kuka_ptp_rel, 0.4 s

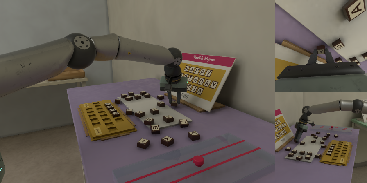R joints -29 72 -35 37 53 60 131, 786 300 33, 26 31 -91, -77 64 0, 27. Torso joints 512. Camera 325 -421 322, 35 90 -27, 93 -38 -4

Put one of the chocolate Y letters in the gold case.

PTP_REL {A1 -3.33, A2 -5.95, A3 -1.53, A4 8.03, A5 -1.90, A6 5.24, A7 -18.40}
GRIP(23.0)
